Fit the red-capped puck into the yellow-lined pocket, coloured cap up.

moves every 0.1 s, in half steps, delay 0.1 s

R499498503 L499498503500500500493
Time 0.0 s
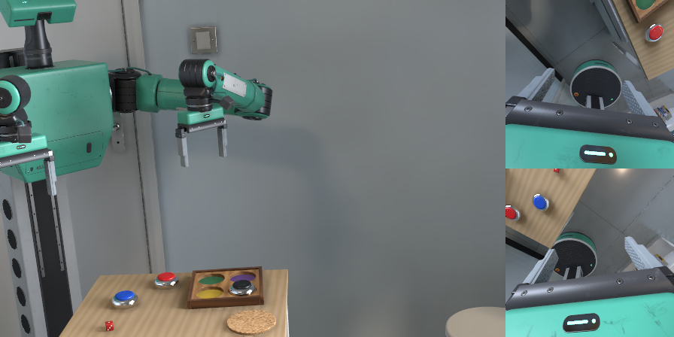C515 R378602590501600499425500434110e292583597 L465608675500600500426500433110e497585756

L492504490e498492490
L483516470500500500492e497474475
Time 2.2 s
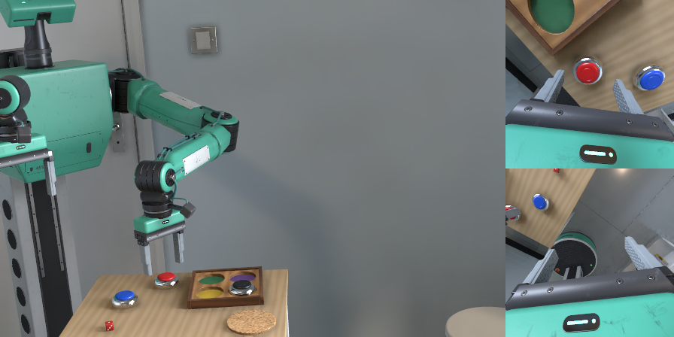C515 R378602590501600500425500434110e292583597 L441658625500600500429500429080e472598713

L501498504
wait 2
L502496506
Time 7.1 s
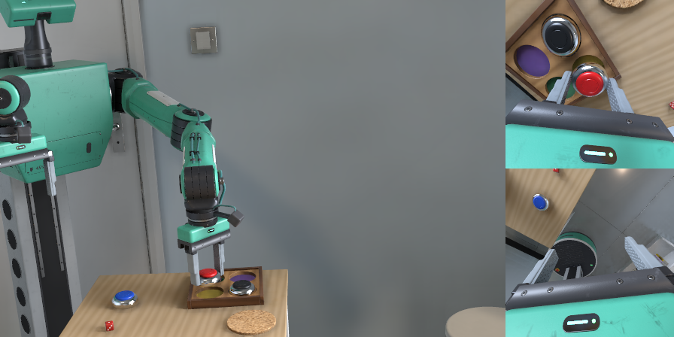C515 R378602590501600500425500434110e292583597 L468657604500600500429500429058e455592696

L501516508
L501520508
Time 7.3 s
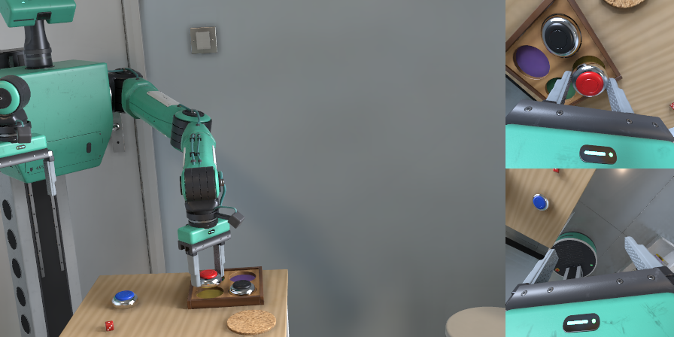C515 R378602590501600500425500434110e292583597 L468659604500600500429500429058e455594697

L500518506500498500500
L500514504
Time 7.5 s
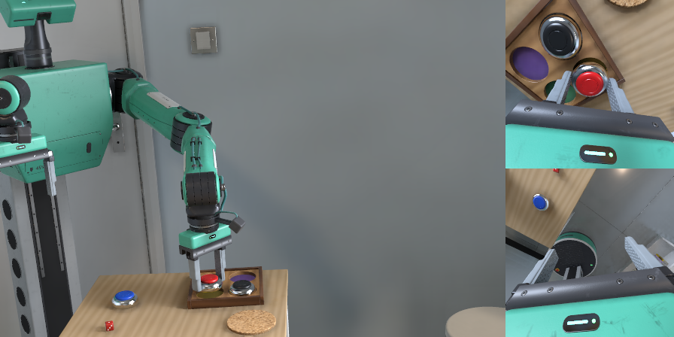C515 R378602590501600500425500434110e292583597 L468662604500600500430500429058e454595697

L500510504500500500500
L500506504
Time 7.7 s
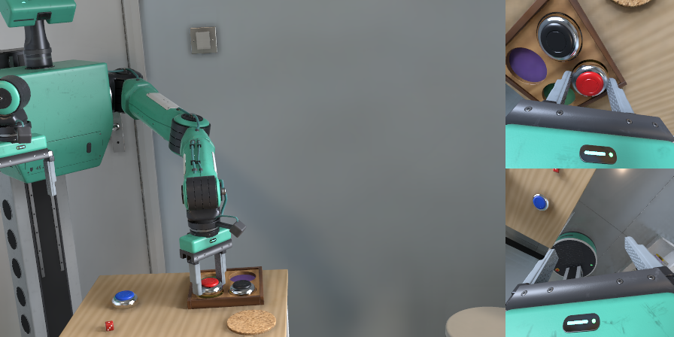C515 R378602590501600500425500434110e292583597 L468664604500600500430500429058e453596696

L498504505
hold
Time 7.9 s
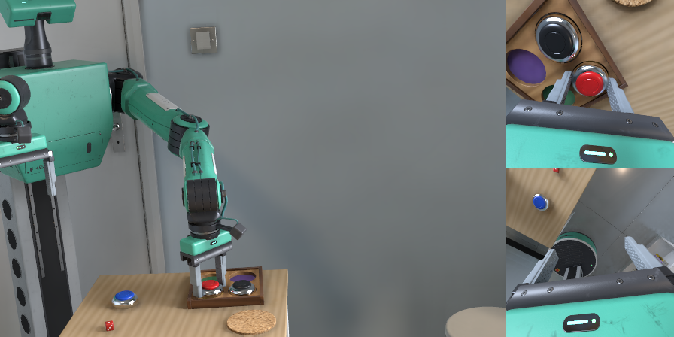C515 R378602590501600500425500434110e292583597 L468665604500600500430500429058e453596696

hold
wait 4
L500494504500500500509
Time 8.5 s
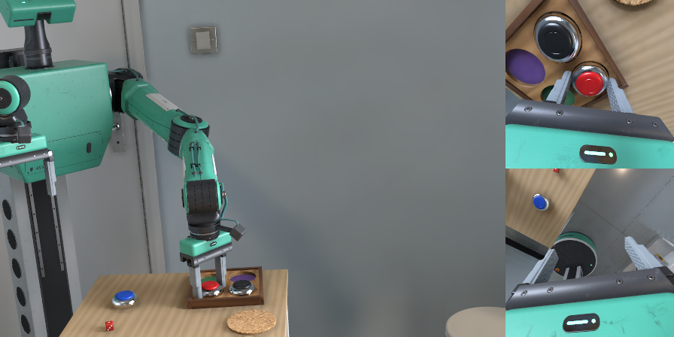C515 R378602590501600500425500434110e292583597 L468665604500600500430500429058e453596696

hold
L498498505500500500510
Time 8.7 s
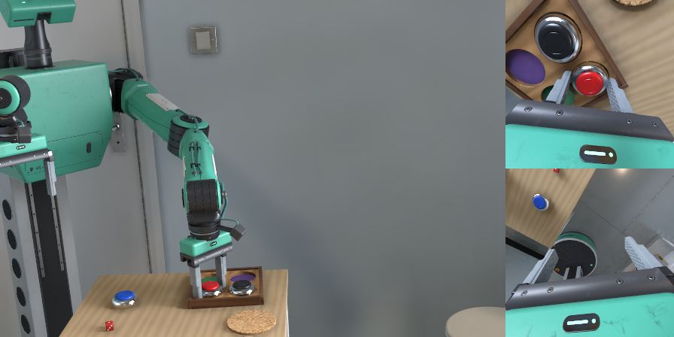C515 R378602590501600500425500434110e292583597 L468664604500600500430500429058e453596696

L498500505498500501504
hold
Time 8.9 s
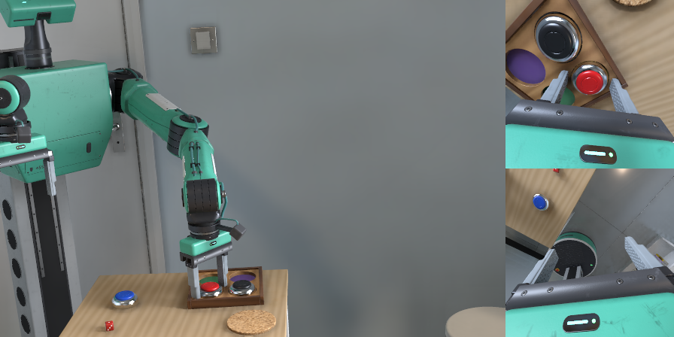C515 R378602590501600500425500434110e292583597 L468665604500600500430500429062e453596696

L500498504500500500500
L500496504
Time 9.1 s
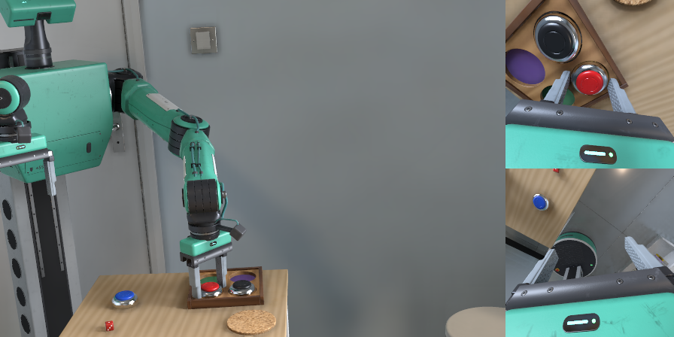C515 R378602590501600500425500434110e292583597 L468665604499600500430500429062e453596696

L500484504
L500470504500500500509
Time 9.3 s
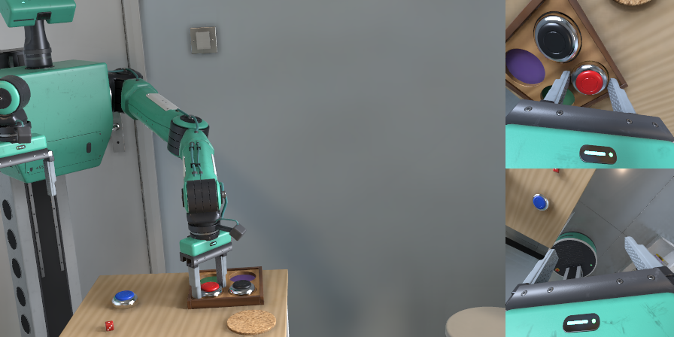C515 R378602590501600500425500434110e292583597 L468664604500600500430500429062e453596696

L500452504
L500438506500500500517
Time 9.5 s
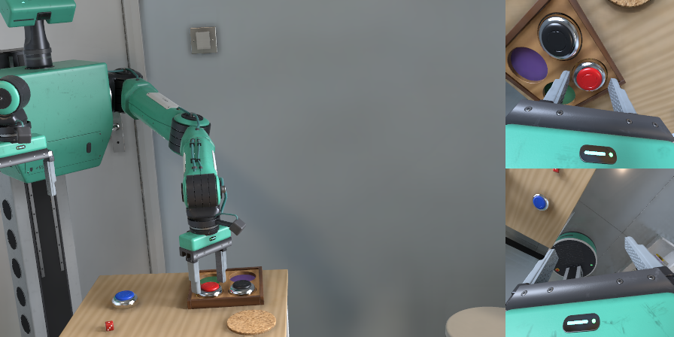C515 R378602590501600500425500434110e292583597 L468659604500600500430500429071e455594697

L500426506
L500422504e506456498
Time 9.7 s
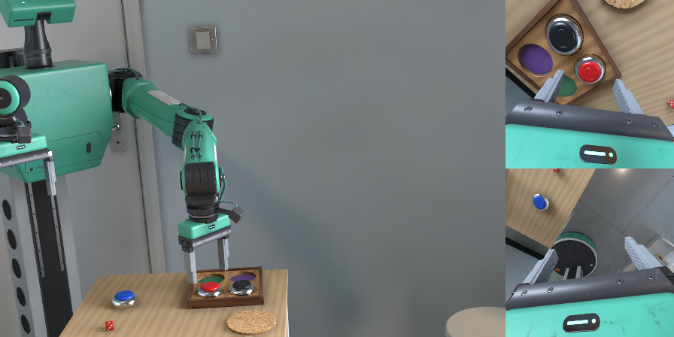C515 R378602590501600500425500434110e292583597 L468651605500600500430500429081e457590698

L500430504
L500446504
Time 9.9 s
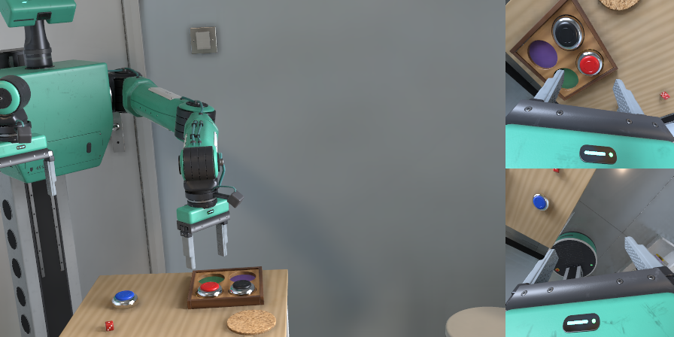C515 R378602590501600500425500434110e292583597 L468643604500600500430500429081e458585698

L500472504
hold
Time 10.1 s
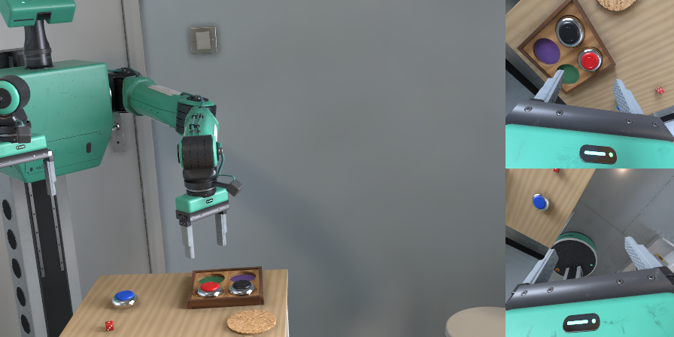C515 R378602590501600500425500434110e292583597 L468640604500600500430500429081e459584698

L500498504
hold
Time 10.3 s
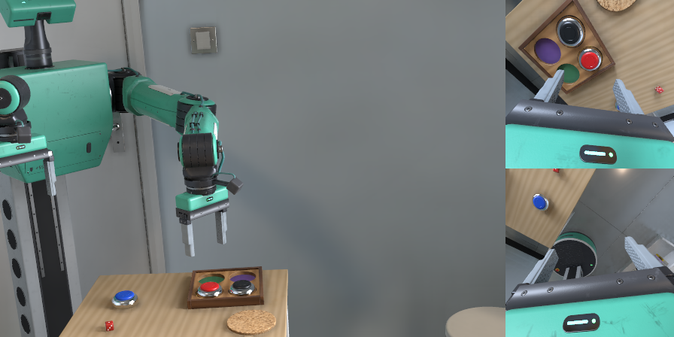C515 R378602590501600500425500434110e292583597 L468640604500600500430500429081e459584698

hold
hold
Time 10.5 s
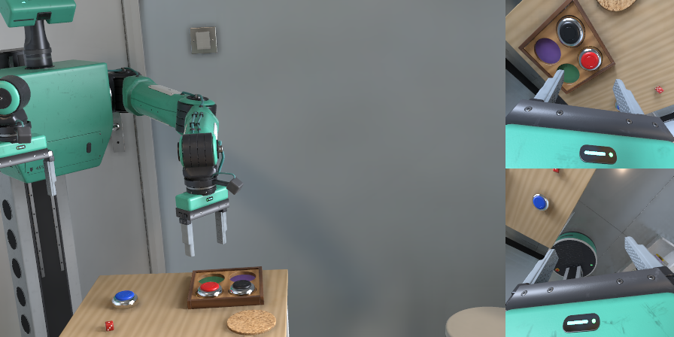C515 R378602590501600500425500434110e292583597 L468640605500600500430500429081e459584698

hold
hold
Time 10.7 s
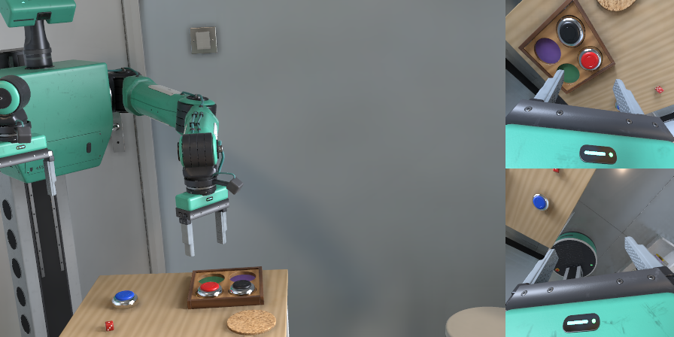C515 R378602590501600500425500434110e292583597 L468640605500600500430500429081e459584698

hold
hold
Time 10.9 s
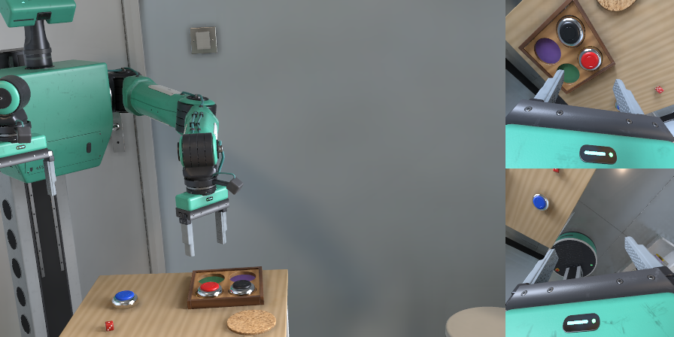C515 R378602590501600500425500434110e292583597 L468640605500600500430500429081e459584698

done
